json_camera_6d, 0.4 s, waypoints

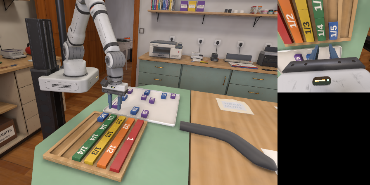R -114 67 810, -6 92 38, -96 -16 25, 34. Base. Camera 1295, 6 -93 -37
{"arm": {"position": [-0.114, 0.067, 0.810], "rotation": [-0.290, 0.343, -0.893, -0.955, -0.164, 0.247], "gripper": 0.034}, "base": [0.000, 0.000, 0.000]}

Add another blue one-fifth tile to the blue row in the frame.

{"arm": {"position": [-0.027, 0.059, 0.867], "rotation": [-0.313, 0.346, -0.885, -0.948, -0.174, 0.267], "gripper": 0.034}, "base": [0.000, 0.000, 0.000]}
